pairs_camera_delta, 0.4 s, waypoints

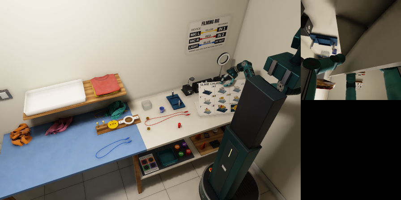R 635 -147 1828, -60 74 31, 10 45 -89, 29, tips 0 -21 152, 21 12 153, -19 11 152. Base. Camera 2196, -2 -73 -68

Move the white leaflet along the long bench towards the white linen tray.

position x=+0 y=-1 z=+0 grip=-13 thumb thumb_x=+0 thumb_y=+6 thumb_z=+0 index index_x=-6 index_y=-4 index_z=-1 middle middle_x=+6 middle_y=-3 middle_z=+0 | base forward=+0 left=+0 turn_left=+0.0
